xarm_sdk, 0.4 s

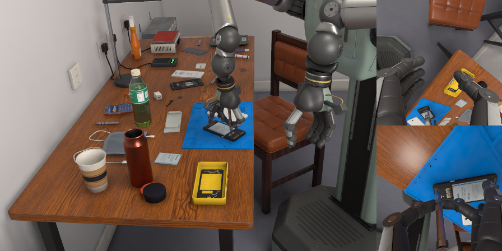R 461 -100 65, -10 -3 -99, 26 -97 0, 5, tips 0 -13 129, 23 81 144, 0 10 131, -23 81 144. L 472 291 216, 18 0 -98, 98 -2 18, 52, tips 0 36 145, 23 -34 146, 0 -34 146, -23 -34 146. Base. Camera 1056 971 770, -33 -80 -49, -90 42 -8
right.set_servo_cartesian([461.1, -99.5, 64.7, 179.8, 6.2, 14.8])
right.set_gripper_position(34)
right.move_thumb(0.0, -12.9, 128.9)
right.move_index(23.0, 81.0, 144.3)
right.move_middle(0.0, 9.8, 130.6)
right.move_ring(-23.0, 81.0, 144.3)
left.set_servo_cartesian([472.5, 291.4, 216.0, 169.5, -0.4, 89.2])
left.set_gripper_position(354)
left.move_thumb(0.0, 35.9, 145.2)
left.move_index(23.0, -34.2, 146.4)
left.move_middle(0.0, -34.3, 146.5)
left.move_ring(-23.0, -34.5, 146.2)
base.move(0.0, 0.0, 0.0)

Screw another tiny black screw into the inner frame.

right.set_servo_cartesian([464.5, -97.7, 65.4, 179.9, 6.4, 68.8])
right.set_gripper_position(0)
right.move_thumb(0.0, 9.0, 112.0)
right.move_index(23.0, 81.5, 143.9)
right.move_middle(0.0, -23.2, 97.8)
right.move_ring(-23.0, 81.5, 143.9)
left.set_servo_cartesian([472.2, 291.7, 216.0, 169.5, -0.4, 89.2])
left.set_gripper_position(353)
left.move_thumb(0.0, 36.0, 145.1)
left.move_index(23.0, -34.3, 146.3)
left.move_middle(0.0, -34.0, 146.6)
left.move_ring(-23.0, -34.3, 146.7)
base.move(0.1, 0.0, 0.0)
